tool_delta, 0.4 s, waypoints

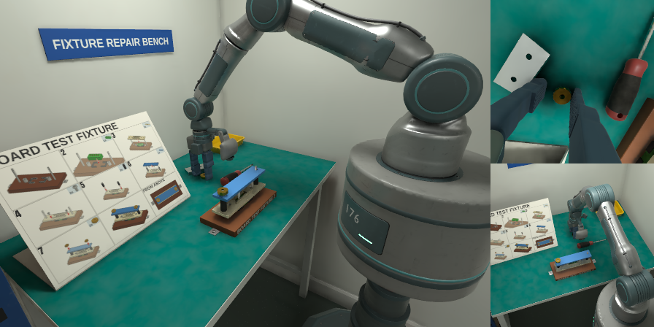R -137 468 878, 7 100 -4, 83 -8 -55, 44. Base. Camera 483, 0 43 90, 100 0 0

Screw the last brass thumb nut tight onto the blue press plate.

R500499503 B500500500
